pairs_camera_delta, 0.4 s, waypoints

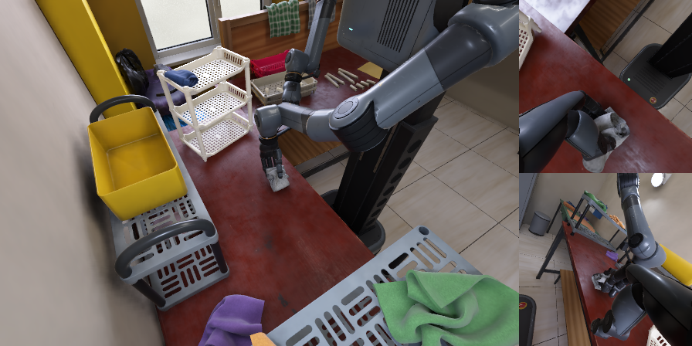R 129 -212 995, -2 83 56, -22 55 -81, 52, tips 17 13 124, 27 81 125, 6 81 125, -16 81 121. L 69 5 926, 26 96 7, 20 1 -98, 18, tips 17 -29 123, 25 -63 125, 6 -64 125, -14 -62 122. Base. Camera 743, -3 -66 -75

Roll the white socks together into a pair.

R: position x=+0 y=+0 z=+0 rotation rx=+0.1 ry=+0.0 rz=+0.0 grip=+1 thumb thumb_x=+0 thumb_y=+0 thumb_z=+0 index index_x=+0 index_y=+0 index_z=+0 middle middle_x=+0 middle_y=+0 middle_z=-1 ring ring_x=+0 ring_y=+0 ring_z=+0 | L: position x=-7 y=-16 z=+10 rotation rx=+27.0 ry=-7.4 rz=+5.3 grip=+40 thumb thumb_x=+0 thumb_y=+19 thumb_z=+1 index index_x=+2 index_y=-21 index_z=+0 middle middle_x=+0 middle_y=-20 middle_z=+0 ring ring_x=-2 ring_y=-22 ring_z=-1 | base forward=+0 left=+0 turn_left=+0.0
